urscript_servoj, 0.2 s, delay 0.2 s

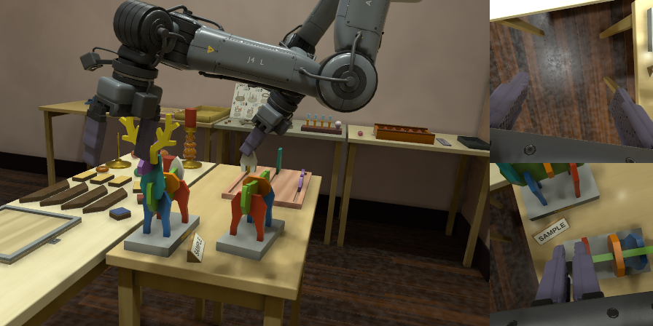R joints 34 9 -104 101 5 -97 -75, 275 70 242, 53 -7 -85, -15 -99 0, 10. L joints 1 4 11 105 58 -97 92, 424 400 284, 22 1 -98, -33 -94 -8, 94. Torso joints 737. Base. Camera 77 986 452, 21 -94 -25, -97 -23 6
servoj([0.5875, 0.1555, -1.8074, 1.7713, 0.0941, -1.6863, -1.3036]) # right
rq_move(227) # right
servoj([0.0138, 0.0693, 0.1930, 1.8280, 1.0121, -1.6878, 1.6143]) # left
rq_move(0) # left
set_torso([0.737])
set_base([0.000, 0.000, 0.0000])

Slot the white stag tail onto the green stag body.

servoj([0.5768, 0.1364, -1.8248, 1.6947, 0.0876, -1.6271, -1.2881]) # right
rq_move(255) # right
servoj([0.0139, 0.0688, 0.1939, 1.8278, 1.0119, -1.6878, 1.6135]) # left
set_base([0.000, 0.000, 0.0002])
